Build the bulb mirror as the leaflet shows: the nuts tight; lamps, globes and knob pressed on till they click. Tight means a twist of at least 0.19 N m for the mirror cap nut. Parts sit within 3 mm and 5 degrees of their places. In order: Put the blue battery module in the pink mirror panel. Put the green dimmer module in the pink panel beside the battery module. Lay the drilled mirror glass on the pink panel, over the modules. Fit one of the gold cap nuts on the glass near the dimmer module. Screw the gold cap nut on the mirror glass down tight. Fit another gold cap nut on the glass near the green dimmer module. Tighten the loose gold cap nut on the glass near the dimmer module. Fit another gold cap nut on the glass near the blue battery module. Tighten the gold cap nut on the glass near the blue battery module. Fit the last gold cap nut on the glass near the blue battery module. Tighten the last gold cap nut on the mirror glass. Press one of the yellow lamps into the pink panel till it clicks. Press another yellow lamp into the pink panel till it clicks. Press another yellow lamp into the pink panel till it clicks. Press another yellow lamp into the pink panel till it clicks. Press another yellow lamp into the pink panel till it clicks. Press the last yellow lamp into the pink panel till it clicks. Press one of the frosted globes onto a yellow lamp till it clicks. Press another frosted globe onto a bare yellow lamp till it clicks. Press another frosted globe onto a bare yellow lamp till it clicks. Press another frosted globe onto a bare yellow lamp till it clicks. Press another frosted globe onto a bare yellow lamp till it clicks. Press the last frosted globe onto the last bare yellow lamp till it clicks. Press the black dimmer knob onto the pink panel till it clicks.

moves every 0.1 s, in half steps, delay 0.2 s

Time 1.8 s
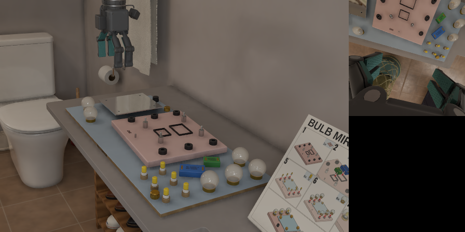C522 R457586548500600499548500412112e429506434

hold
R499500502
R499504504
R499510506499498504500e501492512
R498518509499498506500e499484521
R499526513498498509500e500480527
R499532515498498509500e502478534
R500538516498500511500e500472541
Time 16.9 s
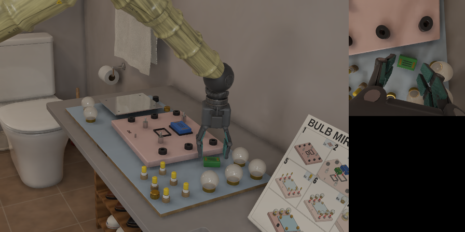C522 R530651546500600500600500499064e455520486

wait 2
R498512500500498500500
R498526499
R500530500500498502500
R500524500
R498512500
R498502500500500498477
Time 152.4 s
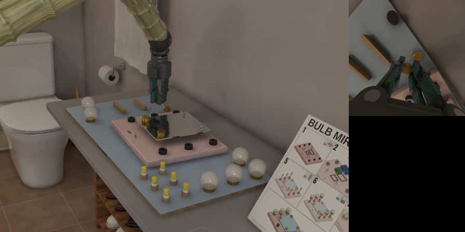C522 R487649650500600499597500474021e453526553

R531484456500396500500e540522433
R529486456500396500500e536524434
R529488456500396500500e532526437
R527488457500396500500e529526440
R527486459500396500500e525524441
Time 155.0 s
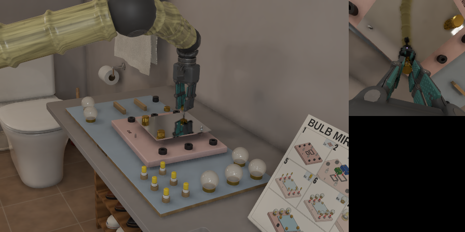C522 R510642616500600499417500556021e472544510

R498514500
R498512500
R500508502
hold
hold
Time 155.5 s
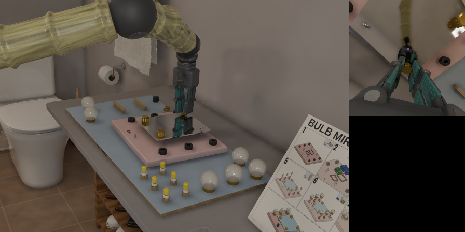C522 R509645616500600499417500556021e472545510

R500504500502516500500
R500504500502536500500e500498500
R500504500500566500500
R500504500500592500500e496488509
R500504500500604500500
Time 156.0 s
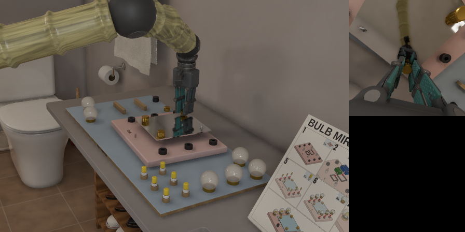C522 R509645616500600500428500570021e472544511

R501504498500606500500
R502504500500608500500e490474517
R500504500500612500500
R500504500500612500500e488474519
R500504500500612500500
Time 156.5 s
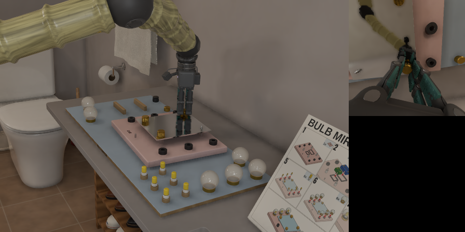C522 R510645616500600500515500599021e469537514

R500504500500612500500
R500504500498614500500e484470527
R500504500498612500500
R500504502500610500500
R500504502500612500500e478468536
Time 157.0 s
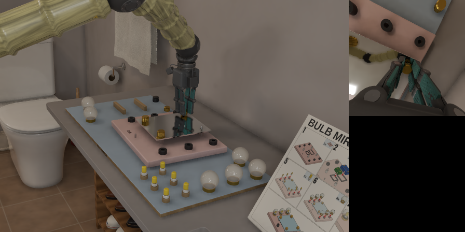C522 R510645616500600500593500537021e465529521

R499504502500612500500
R499504502500610500500
R499504502498612500500e473470543
R499504502498612500500
R499504502500612500500
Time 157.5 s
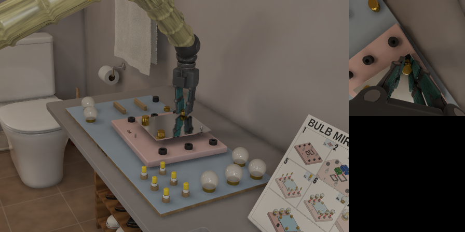C522 R510645616500600500581500441020e458520531

R499504502500612500500
R499504502500612500500e465476552
R499504502500612500500
R499504502500610500500
R499506502500610500500e463484558
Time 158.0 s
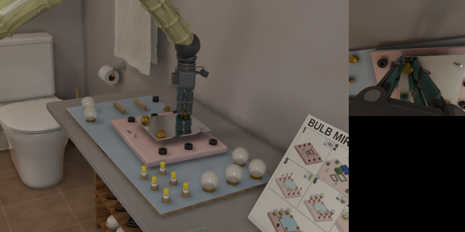C522 R510645616500600499501499400020e451514541

R497506503500612500500
R497506503500612500500
R497506503500612500500e459494561
R497506503500612500500
R497506503500612500500
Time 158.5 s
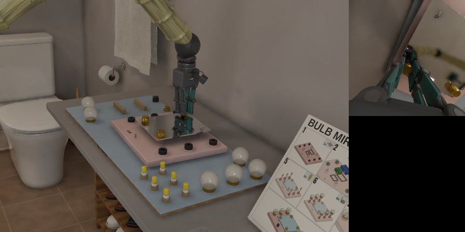C522 R510645616500600500415500447020e441509556

R497506503498610500500e460508563
R497506503498610500500
R497506503500612500500
R497508503500608500500
R497506503500576500500
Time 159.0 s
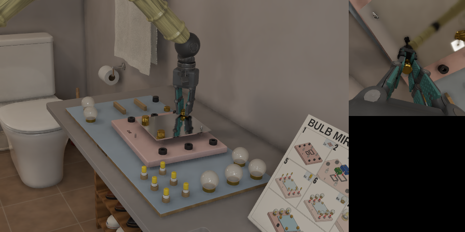C522 R510645616500600500416500554020e427510575

hold
hold
hold
R497506503500502502511
hold
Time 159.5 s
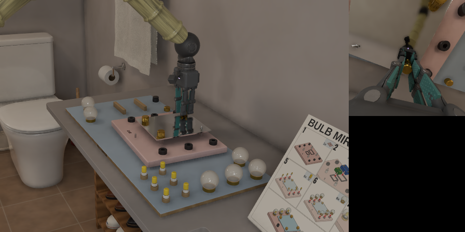C522 R510645616501600499446501584020e423511580

R497506503500500500500
hold
R501498498500482500500e511496485
R501498498500442500500
R501500498500408500500
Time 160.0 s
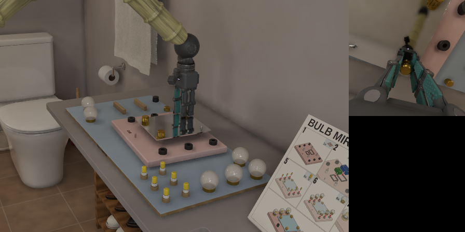C522 R509646616500600499446501584032e424511579

R500500500500394500500e544488442
R498498500500394500500
R500498500500392500500
R499500502500394500500e542502443
R499498502500392500500
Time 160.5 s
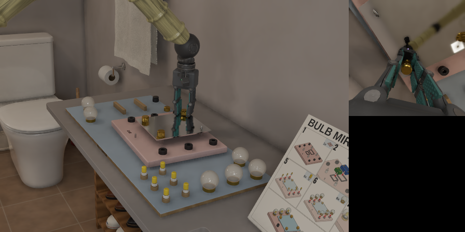C522 R510646616500600499401500513032e434509566

R500498498500394502500
R500498498500394502500
R500500500500394500500e543514440
R499500502500392500500
R500500502500392500500
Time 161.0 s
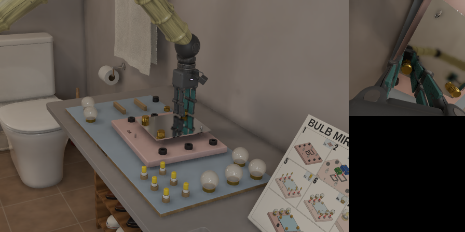C522 R510646616500600499435499424032e445511550

R500500500500392500500
R500500498500392500500e538526444
R498498500500394500500
R500498500500394500500
R499500502500394500500e534534453
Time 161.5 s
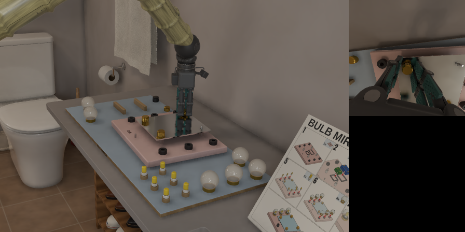C522 R510646616500600499530499405032e455517536

R498500500500392502500
R501500498500392502500
R501500498500392500500
R498500500500392500500e523534466
R497498503500392500500
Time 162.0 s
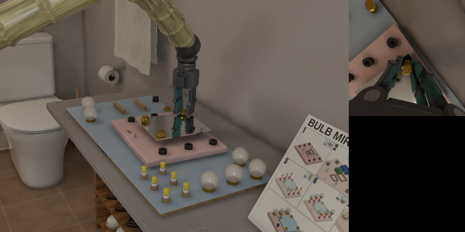C522 R510646616500600499596500473032e462525525

R500500500500392500500e521534468
R500498500500392500500
R500500500500392500500
R498500500500392500500e516534473
R498500500500392500500
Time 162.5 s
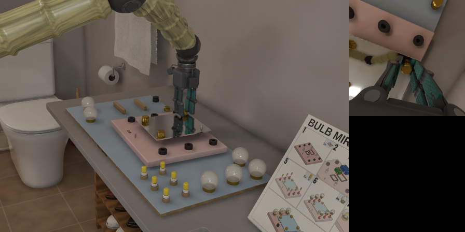C522 R510646616500600499575501567032e468534518

R500500498500394500500
R500498500500392500500e512528481
R498500500500392500500
R500500500500392500500
R498500500500392500500e509524486
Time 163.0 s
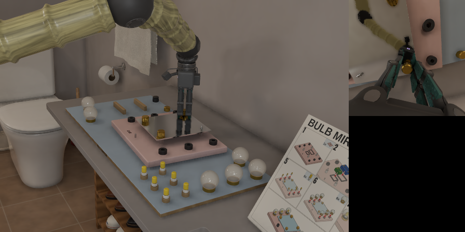C522 R510646616500600499494501600032e471540513

R498500500500392500500
R500498500500410500500e507522488
R500500500500448500500
hold
R499498502
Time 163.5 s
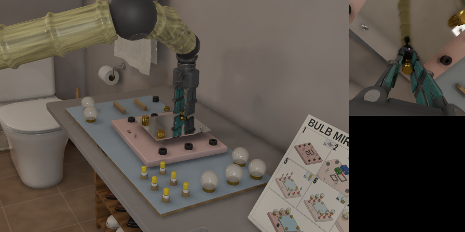C522 R510646616500600499413501549032e473547509

hold
hold
R500498500500500500482
hold
hold
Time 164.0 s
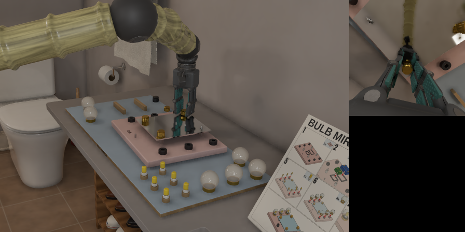C522 R510646616500600499412500547032e473547509

R500500500
R501500498500504500500
R501500498500536500492
R501500498500578500500e496484507
R501500498500602500500
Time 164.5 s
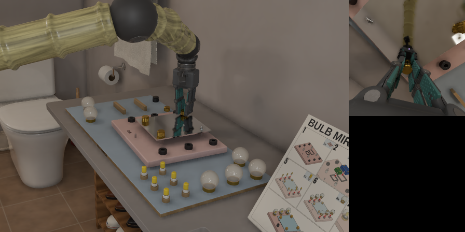C522 R510646616500600499413500550021e473546510

R500500498500608500500e493478512
R500500498500608500500
R500500498500608500500e491476514
R500500498500610500500
R500500500500608500500e488474519
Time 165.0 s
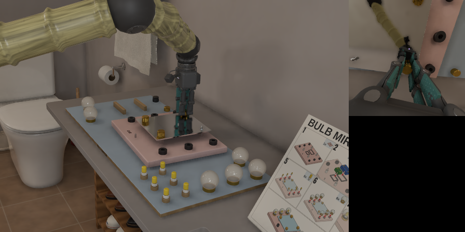C522 R510646616500600500488500599020e471540513

R500500500500608500500
R500500500500608500500e487472522
R500500500500608500500
R500500500500606500500
R500500500498606500500e482470529
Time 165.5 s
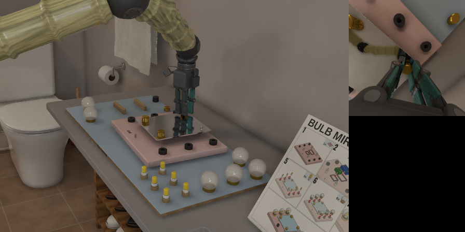C522 R510646616500600500571500571020e468534517

R499500502498608500500
R499500502500608500500
R499500502500606500500e477470534
R499500502500606500500
R498500500500606500500
